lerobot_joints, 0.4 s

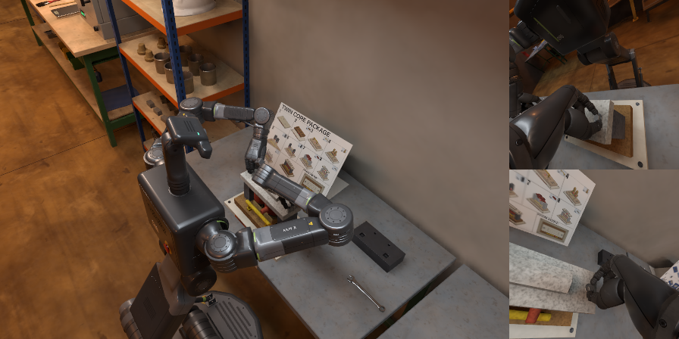R joints 103 28 -95 130 65 -100 114, 373 -74 1058, 0 -1 -100, 97 -24 0, 5, tips 12 33 125, 16 61 125, 6 45 63, -10 43 56, -22 42 51. L joints 90 45 -83 98 127 -96 -88, 365 164 1059, 0 -1 -100, 81 58 0, 4, tips 14 -34 124, 16 -61 126, 6 -46 63, -10 -42 56, -22 -41 51. Torso joints 342. Base. Camera -286 -828 2185, 40 60 -69, 83 -56 0
{"right_j1.pos": 103.0, "right_j2.pos": 28.4, "right_j3.pos": -95.2, "right_j4.pos": 130.2, "right_j5.pos": 65.1, "right_j6.pos": -99.7, "right_j7.pos": 113.8, "right_grip.pos": 5, "right_thumb_x.pos": 12.5, "right_thumb_y.pos": 33.3, "right_thumb_z.pos": 124.6, "right_index_x.pos": 16.0, "right_index_y.pos": 61.0, "right_index_z.pos": 124.6, "right_middle_x.pos": 6.4, "right_middle_y.pos": 44.7, "right_middle_z.pos": 63.1, "right_ring_x.pos": -9.7, "right_ring_y.pos": 42.9, "right_ring_z.pos": 56.3, "right_little_x.pos": -21.8, "right_little_y.pos": 41.9, "right_little_z.pos": 51.2, "left_j1.pos": 89.7, "left_j2.pos": 45.0, "left_j3.pos": -83.0, "left_j4.pos": 97.8, "left_j5.pos": 127.4, "left_j6.pos": -95.7, "left_j7.pos": -87.5, "left_grip.pos": 4, "left_thumb_x.pos": 14.5, "left_thumb_y.pos": -34.2, "left_thumb_z.pos": 124.1, "left_index_x.pos": 15.5, "left_index_y.pos": -61.3, "left_index_z.pos": 125.7, "left_middle_x.pos": 6.4, "left_middle_y.pos": -45.6, "left_middle_z.pos": 63.0, "left_ring_x.pos": -9.7, "left_ring_y.pos": -42.5, "left_ring_z.pos": 56.2, "left_little_x.pos": -21.6, "left_little_y.pos": -41.4, "left_little_z.pos": 51.0, "t1.pos": 341.7, "forward.pos": 0.0, "left.pos": 0.0, "turn_left.pos": 0.0}

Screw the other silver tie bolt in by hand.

{"right_j1.pos": 102.8, "right_j2.pos": 28.4, "right_j3.pos": -95.4, "right_j4.pos": 130.2, "right_j5.pos": 64.7, "right_j6.pos": -99.5, "right_j7.pos": 113.9, "right_grip.pos": 7, "right_thumb_x.pos": 14.5, "right_thumb_y.pos": 30.6, "right_thumb_z.pos": 124.5, "right_index_x.pos": 15.8, "right_index_y.pos": 60.7, "right_index_z.pos": 124.6, "right_middle_x.pos": 6.4, "right_middle_y.pos": 44.2, "right_middle_z.pos": 63.3, "right_ring_x.pos": -9.8, "right_ring_y.pos": 43.0, "right_ring_z.pos": 56.2, "right_little_x.pos": -21.1, "right_little_y.pos": 41.2, "right_little_z.pos": 51.7, "left_j1.pos": 89.6, "left_j2.pos": 44.9, "left_j3.pos": -83.0, "left_j4.pos": 97.8, "left_j5.pos": 127.3, "left_j6.pos": -95.6, "left_j7.pos": -87.5, "left_grip.pos": 11, "left_thumb_x.pos": 14.5, "left_thumb_y.pos": -29.2, "left_thumb_z.pos": 124.1, "left_index_x.pos": 14.6, "left_index_y.pos": -66.5, "left_index_z.pos": 124.8, "left_middle_x.pos": 6.4, "left_middle_y.pos": -44.5, "left_middle_z.pos": 68.3, "left_ring_x.pos": -9.7, "left_ring_y.pos": -40.2, "left_ring_z.pos": 62.5, "left_little_x.pos": -21.6, "left_little_y.pos": -39.2, "left_little_z.pos": 56.2, "t1.pos": 341.6, "forward.pos": 0.0, "left.pos": -0.1, "turn_left.pos": 0.0}
